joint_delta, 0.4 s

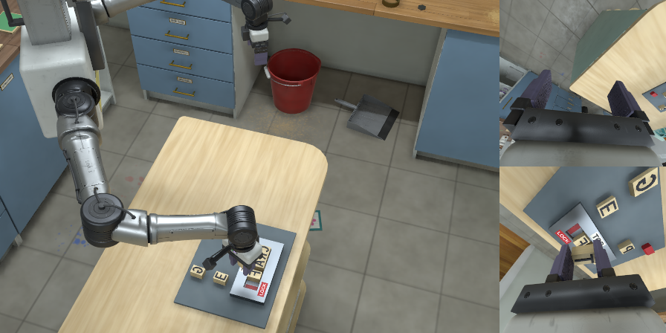R joints 87 87 -94 82 -89 84 -40, 409 -665 983, 0 1 -100, -57 82 1, 35. L joints 98 12 -86 70 95 -98 59, 600 19 1122, 0 0 -100, 0 -100 0, 94. Torso joints 417. Camera 260 -1530 2368, 13 65 -75, 98 -21 -1

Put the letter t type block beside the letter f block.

R524455375417535405223466 L498500502501498500500500 T501
